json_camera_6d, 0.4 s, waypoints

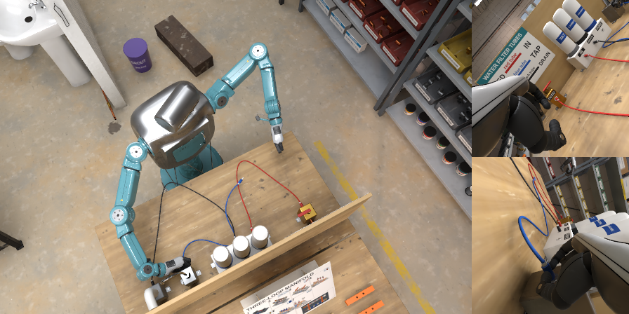R -241 543 1785, 45 51 73, 79 -61 -6, 3, tips 21 34 107, 18 59 109, 6 45 62. L 219 -42 1864, 22 64 74, -12 -73 67, 14, tips 18 -27 106, 17 -67 108, 6 -43 74. Base. Camera 1897, -3 -38 -93
{"right": {"position": [-0.241, 0.543, 1.785], "rotation": [-0.415, -0.602, 0.682, 0.789, -0.612, -0.060], "gripper": 0.003, "thumb": [0.021, 0.034, 0.107], "index": [0.018, 0.059, 0.109], "middle": [0.006, 0.045, 0.062]}, "left": {"position": [0.219, -0.042, 1.864], "rotation": [-0.969, 0.233, 0.083, -0.118, -0.732, 0.671], "gripper": 0.014, "thumb": [0.018, -0.027, 0.106], "index": [0.017, -0.067, 0.108], "middle": [0.006, -0.043, 0.074]}, "base": [0.000, 0.000, 0.000]}

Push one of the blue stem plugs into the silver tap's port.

{"right": {"position": [-0.250, 0.516, 1.759], "rotation": [-0.408, -0.606, 0.683, 0.793, -0.606, -0.064], "gripper": 0.015, "thumb": [0.019, 0.026, 0.107], "index": [0.017, 0.068, 0.108], "middle": [0.006, 0.044, 0.067]}, "left": {"position": [0.219, -0.041, 1.864], "rotation": [-0.969, 0.233, 0.083, -0.118, -0.732, 0.671], "gripper": 0.014, "thumb": [0.017, -0.026, 0.106], "index": [0.017, -0.067, 0.108], "middle": [0.006, -0.043, 0.073]}, "base": [0.000, 0.000, 0.000]}
